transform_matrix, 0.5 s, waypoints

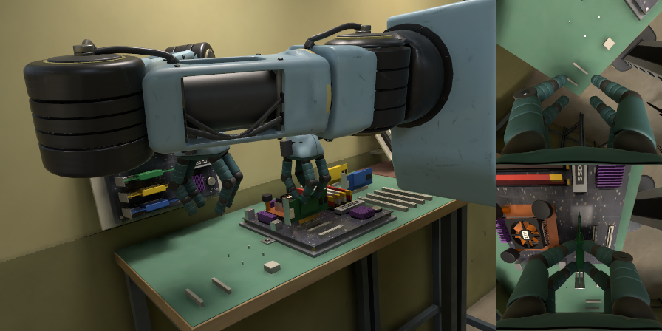R 388 51 92, 0 0 -100, -100 0 0, 4, tips 19 -10 130, 19 11 131, -19 11 131, -19 -10 130. L 346 300 151, 0 0 -100, -79 -62 0, 33, tips 19 24 131, 19 -24 131, -19 -24 131, -19 24 131. Base. Camera -227 592 350, 82 -54 -22, -57 -82 -11
right matrix: 0.001 -1.000 0.002 0.388 -1.000 -0.001 -0.001 0.051 0.001 -0.002 -1.000 0.092; gripper: 0.004; thumb: 0.019 -0.010 0.130; index: 0.019 0.011 0.131; middle: -0.019 0.011 0.131; ring: -0.019 -0.010 0.130
left matrix: 0.617 -0.787 -0.002 0.346 -0.787 -0.617 0.001 0.300 -0.002 0.000 -1.000 0.151; gripper: 0.033; thumb: 0.019 0.024 0.131; index: 0.019 -0.024 0.131; middle: -0.019 -0.024 0.131; ring: -0.019 0.024 0.131
base: 0.000 0.000 0.000

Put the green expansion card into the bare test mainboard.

right matrix: 0.008 -1.000 0.000 0.387 -1.000 -0.008 0.003 0.051 -0.003 0.000 -1.000 0.072; gripper: 0.000; thumb: 0.019 0.022 0.108; index: 0.019 -0.035 0.087; middle: -0.019 -0.035 0.087; ring: -0.019 0.034 0.089
left matrix: 0.617 -0.787 -0.002 0.347 -0.787 -0.617 0.003 0.300 -0.004 -0.001 -1.000 0.151; thumb: 0.019 0.025 0.131
